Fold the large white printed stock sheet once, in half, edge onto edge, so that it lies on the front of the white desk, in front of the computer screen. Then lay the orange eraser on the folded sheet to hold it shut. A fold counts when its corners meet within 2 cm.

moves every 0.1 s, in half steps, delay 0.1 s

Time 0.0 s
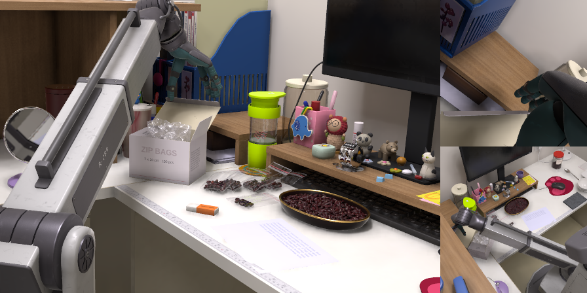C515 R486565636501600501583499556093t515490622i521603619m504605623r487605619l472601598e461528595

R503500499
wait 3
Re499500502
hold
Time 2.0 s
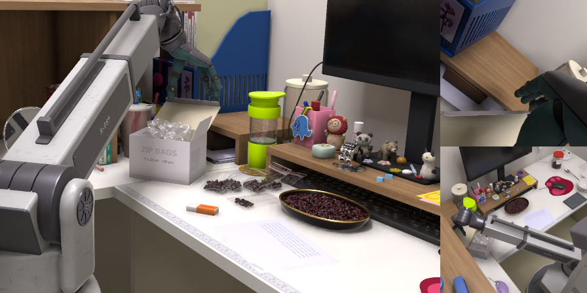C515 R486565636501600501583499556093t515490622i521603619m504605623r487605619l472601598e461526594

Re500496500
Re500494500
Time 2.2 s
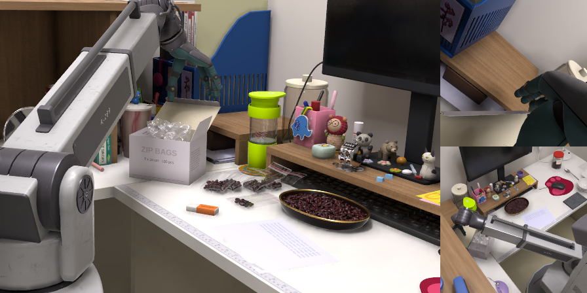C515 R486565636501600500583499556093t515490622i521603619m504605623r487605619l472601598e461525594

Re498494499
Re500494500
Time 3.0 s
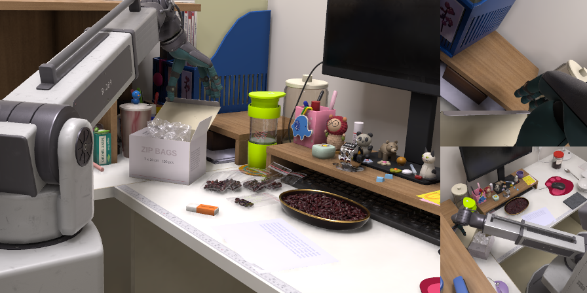C515 R486565636501600500583499556093t515490622i521603619m504605623r487605619l472601598e461523593

R501500498e496494499
Re497492497
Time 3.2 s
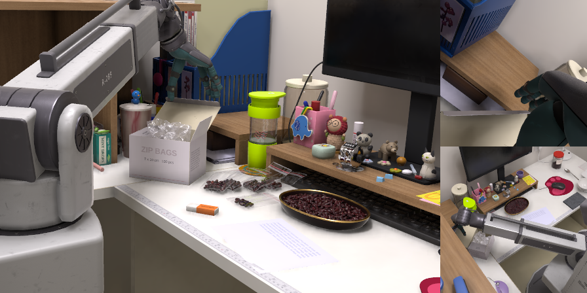C515 R486565636501600500583499556093t515490622i521603619m504605623r487605619l472601598e461522593

Re498494499
Re501492498
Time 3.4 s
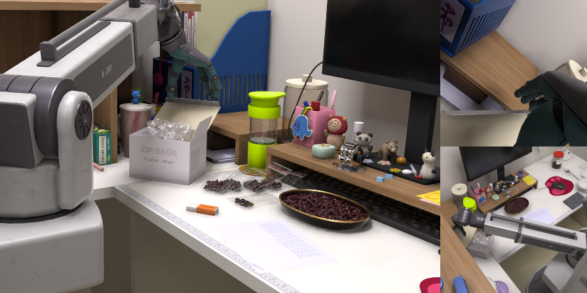C515 R486565636501600500583499556093t515490622i521603619m504605623r487605619l472601598e460521593

Re500492500
Re501492498
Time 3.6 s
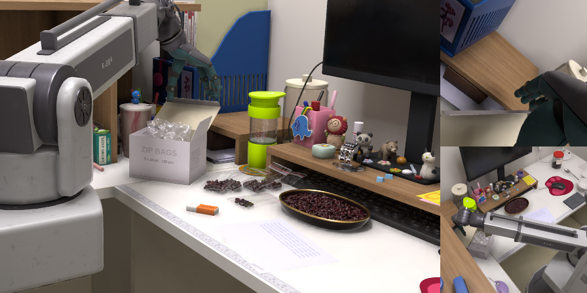C515 R486565636501600500583499556093t515490622i521603619m504605623r487605619l472601598e460521593

Re500494500
Re499492497
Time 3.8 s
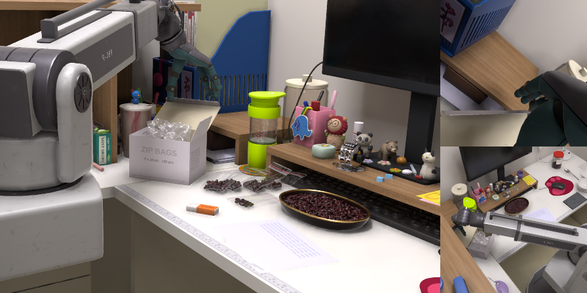C515 R486565636501600500583499556093t515490622i521603619m504605623r487605619l472601598e460520592

R503498497e501492498
Re501492498
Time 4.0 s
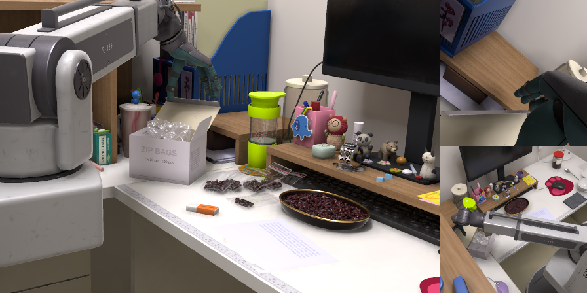C515 R486565636501600500583499556093t515490622i521603619m504605623r487605619l472601598e460519592

Re500494500
Re499494502
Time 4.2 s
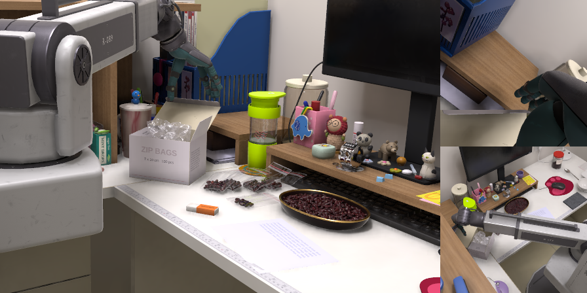C515 R486565636501600500583499556093t515490622i521603619m504605623r487605619l472601598e460518592

Re499492502
Re499492502
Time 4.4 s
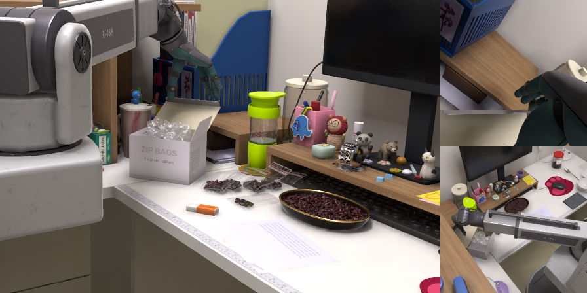C515 R486565636501600500583499556093t515490622i521603619m504605623r487605619l472601598e460517592

Re499492502
Re499492502
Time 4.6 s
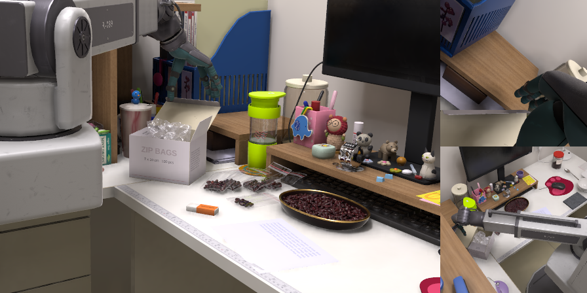C515 R486565636501600500583499556093t515490622i521603619m504605623r487605619l472601598e460517592

Re499494502
Re499494502
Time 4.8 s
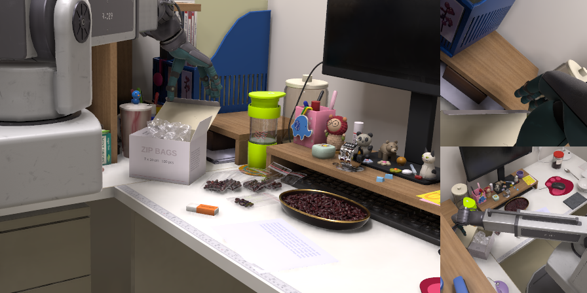C515 R486565636501600500583499556093t515490622i521603619m504605623r487605619l472601598e460516592

Re499494502
Re499494502
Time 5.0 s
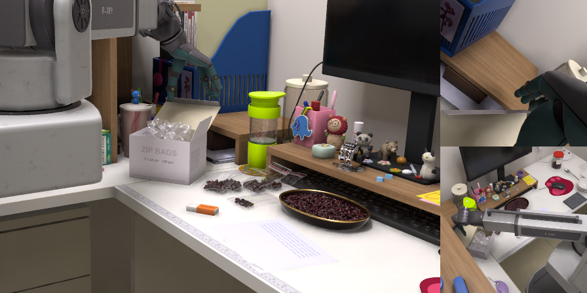C515 R486565636501600500583499556093t515490622i521603619m504605623r487605619l472601598e460515592

R503498499
Re499494502
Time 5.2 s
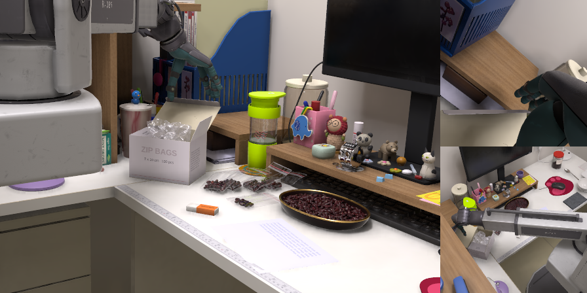C515 R486565636501600501583499556093t515490622i521603619m504605623r487605619l472601598e460515592

hold
Re499494502
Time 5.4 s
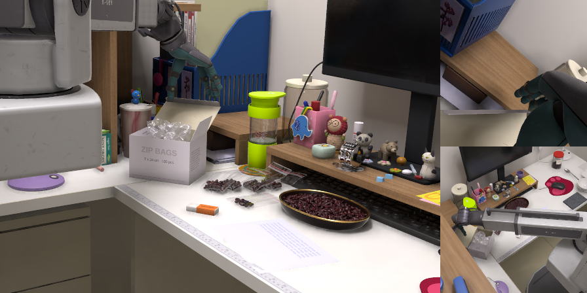C515 R486565636501600501583499556093t515490622i521603619m504605623r487605619l472601598e460514592

hold
Re499496502
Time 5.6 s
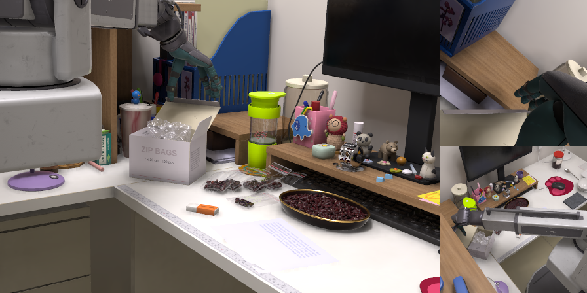C515 R486565636501600500583499556093t515490622i521603619m504605623r487605619l472601598e460514592

hold
R503496499e500496500
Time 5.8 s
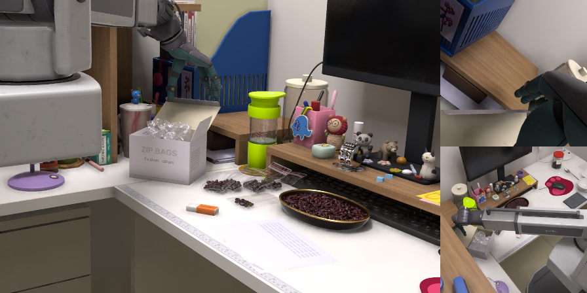C515 R486565636501600501583499556093t515490622i521603619m504605623r487605619l472601598e460513592

hold
Re499496502
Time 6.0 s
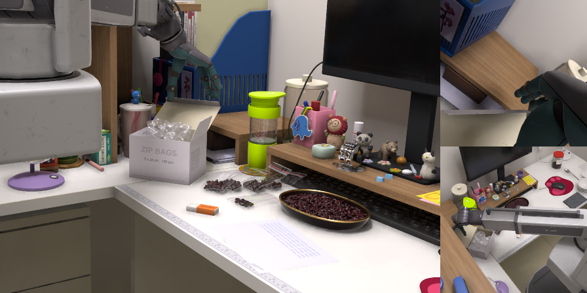C515 R486565636501600501583499556093t515490622i521603619m504605623r487605619l472601598e460513592

hold
R502498501
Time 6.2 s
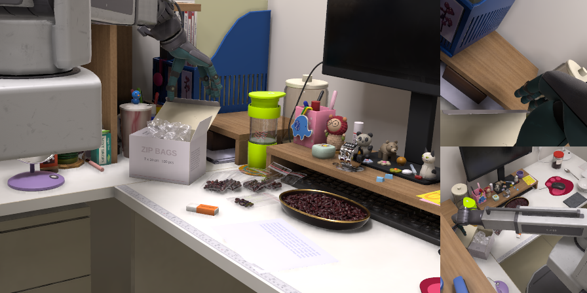C515 R486565636501600501583499556093t515490622i521603619m504605623r487605619l472601598e460513592

hold
hold
hold
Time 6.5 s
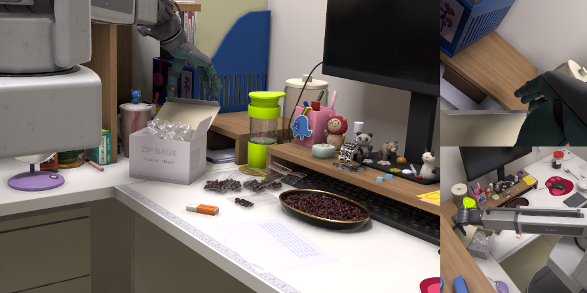C515 R486565636501600501583499556093t515490622i521603619m504605623r487605619l472601598e460513592

R507496481500496500500
R512492460500490500500
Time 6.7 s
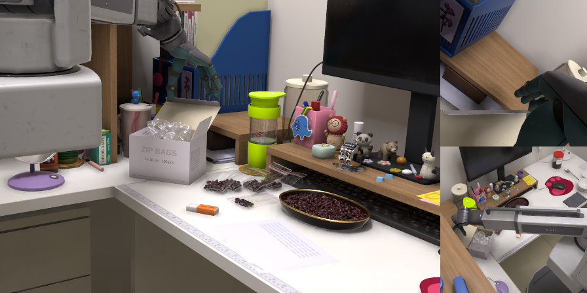C515 R486565636501600500582499557093t515490622i521603619m504605623r487605619l472601598e460513592

R520488439502484501500
R525488424501478503500
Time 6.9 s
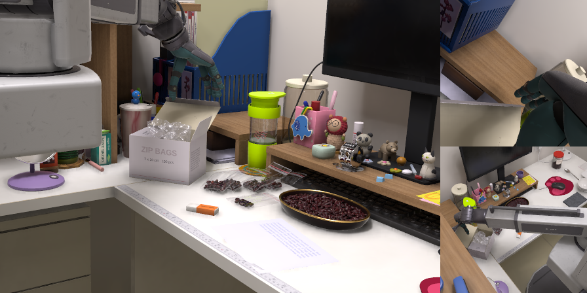C515 R488564630501600501580499560093t515490622i521603619m504605623r487605619l472601598e462512587

R532486405499468502500
R539484391499458502500
